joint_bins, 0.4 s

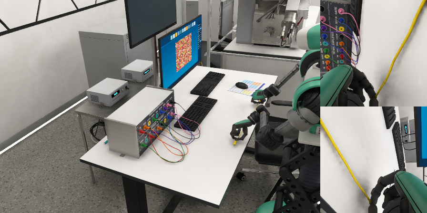R joints 22 90 -71 110 -4 -51 72, 339 -540 14, -3 -60 -80, 100 -5 0, 0, tips 19 39 107, 21 52 108, 7 44 66, -10 40 59, -21 40 53. L joints 37 -5 -84 76 -16 -110 53, 375 -35 16, 5 69 -73, -100 7 0, 0, tips 18 -39 107, 19 -51 108, 7 -43 67, -9 -40 59, -21 -39 53. Torso joints 346. Base. Camera 105 1388 1031, 41 -78 -48, -90 -43 -6

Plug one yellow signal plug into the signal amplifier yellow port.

130 136 130 136 134 128 125 1 127 124 130 127 131 130 128 129 127 128 130 127 128 129 126 135 130 125 137 136 120 128 1 127 130 129 128 127 129 128 127 127 127 126 127 128 127 127 128 128 128 128
